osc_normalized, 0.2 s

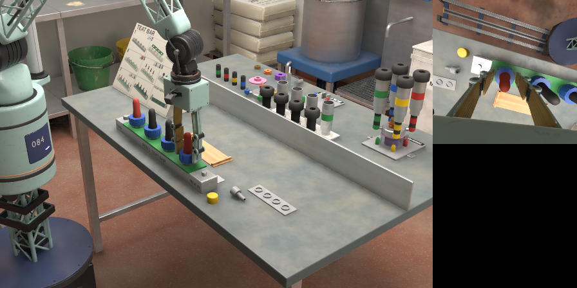R 753 -12 94, 0 0 -100, -93 37 0, 67. Base. Camera 1461 -1376 939, -36 80 -47, 91 41 0

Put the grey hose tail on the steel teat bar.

[0.000, 0.000, 0.000, 0.000, 0.000, 0.000, 0.23, 0.000, 0.000, 0.000]
